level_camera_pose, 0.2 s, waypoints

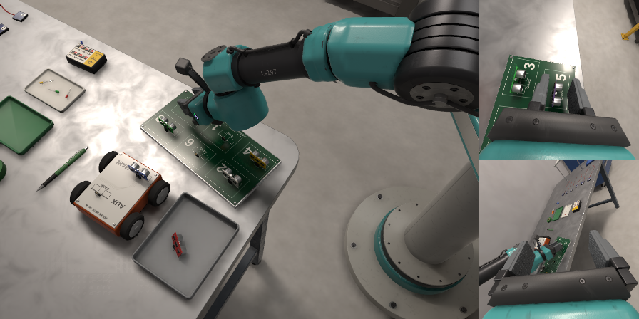R 108 503 789, -97 20 -12, 2 56 83, 94. L -107 722 581, -58 61 53, 67 0 74, 34. Camera 783, 0 86 51, 100 0 0
R527626447403520488502556583094 L473681395442561553567500574034

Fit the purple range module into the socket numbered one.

L473683395442561554568499573034
